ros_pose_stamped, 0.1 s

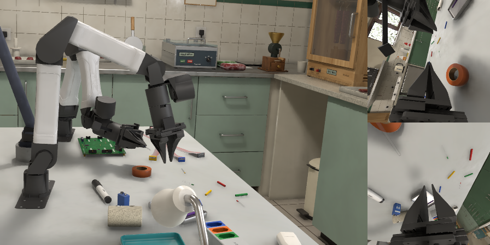R 394 -253 887, 26 -17 -95, 95 25 21, 15. L 332 -136 890, 82 -55 -16, -25 -10 -96, 2. Camera 262 -1534 1277, 13 97 -22, 99 -12 6
right_pose: {position: {x: 0.3936, y: -0.2525, z: 0.8873}, orientation: {x: 0.614, y: 0.774, z: 0.015, w: 0.155}}
right_gripper: {position: 0.0151}
left_pose: {position: {x: 0.3320, y: -0.1356, z: 0.8895}, orientation: {x: -0.429, y: 0.628, z: -0.604, w: 0.237}}
left_gripper: {position: 0.0023}

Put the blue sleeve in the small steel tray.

right_pose: {position: {x: 0.4196, y: -0.2852, z: 0.8770}, orientation: {x: 0.646, y: 0.754, z: -0.009, w: 0.115}}
left_gripper: {position: 0.0012}
